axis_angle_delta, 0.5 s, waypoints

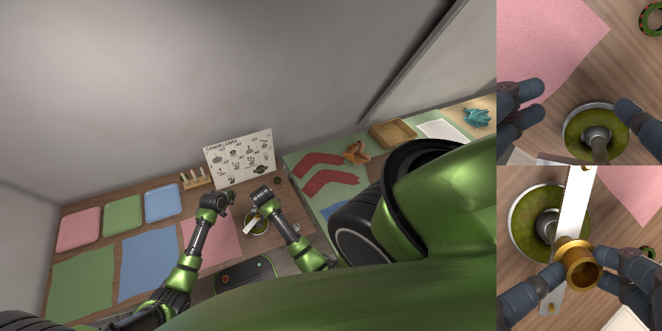R 333 -165 180, 21 23 -95, 62 72 31, 21, tips 0 -19 144, 12 19 146, -12 20 146. L 425 -32 167, 0 0 -100, 60 -80 0, 55, tips 0 37 145, 12 -36 146, -12 -35 146. Base. Head -20 58. Camera 96 -23 1073, 50 -18 -85, -34 -94 0

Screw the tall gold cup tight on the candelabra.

right position: -0.1 0.2 0.0; rotation: 0.01 0.00 -1.00 29.2; gripper: 0.7; thumb: 0.0 1.9 -0.8; index: 0.0 -1.7 -0.6; middle: 0.0 -1.8 -0.7
left position: 0.0 0.0 0.0; gripper: 5.6; thumb: 0.0 0.0 0.0; index: 0.0 0.0 0.0; middle: 0.0 0.0 0.0
base: 0.0 0.0 0.0
head: -0.1 0.0
